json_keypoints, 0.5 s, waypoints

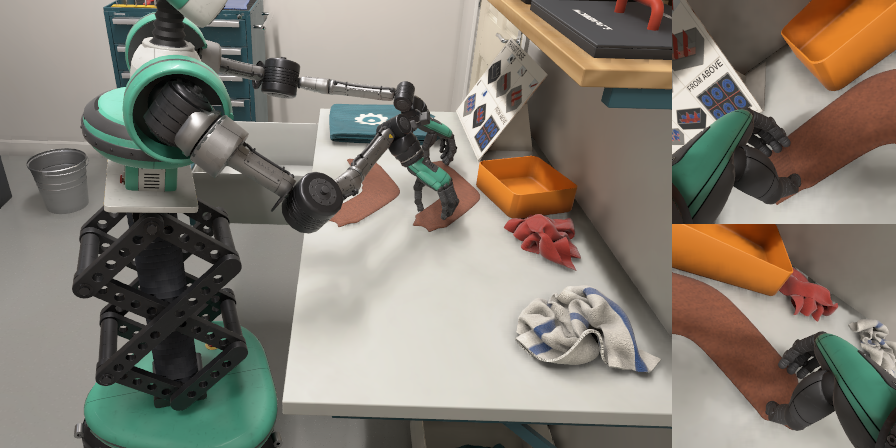R 622 -158 829, 2 -2 -100, 80 -60 3, 45, tips 15 17 124, 21 77 125, 4 77 125, -12 78 122, -28 80 109. L 747 85 831, 3 0 -100, -100 3 -3, 37, tips 15 -21 124, 21 -73 125, 4 -73 126, -12 -74 122, -27 -76 109. Base. Camera 30 -1280 1520, 25 82 -51, 96 -28 2
{"right": {"points": [619.9, -156.4, 948.6, 596.1, -138.6, 827.8, 648.4, -178.1, 829.5], "thumb": [14.6, 16.6, 124.2], "index": [21.0, 76.9, 125.1], "middle": [4.1, 77.4, 125.3], "ring": [-12.4, 77.9, 121.7], "little": [-27.5, 80.0, 109.1]}, "left": {"points": [742.9, 84.3, 951.4, 718.5, 85.7, 830.5, 775.6, 84.0, 832.5], "thumb": [14.7, -20.9, 124.2], "index": [20.9, -72.8, 125.0], "middle": [4.1, -73.4, 125.8], "ring": [-12.3, -74.1, 121.7], "little": [-27.4, -76.1, 109.4]}, "base": [0.0, 0.0, 0.000]}

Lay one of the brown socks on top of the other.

{"right": {"points": [619.9, -156.8, 932.2, 596.4, -138.9, 811.4, 648.1, -178.5, 813.0], "thumb": [14.7, 17.7, 124.1], "index": [21.0, 76.0, 125.1], "middle": [4.1, 75.8, 125.3], "ring": [-12.4, 76.3, 121.7], "little": [-27.5, 78.4, 109.2]}, "left": {"points": [742.2, 83.8, 935.4, 718.7, 85.5, 814.2, 776.1, 83.3, 816.7], "thumb": [14.8, -21.6, 124.2], "index": [20.9, -71.9, 125.1], "middle": [4.1, -71.4, 125.3], "ring": [-12.4, -72.5, 121.7], "little": [-27.4, -75.0, 109.4]}}
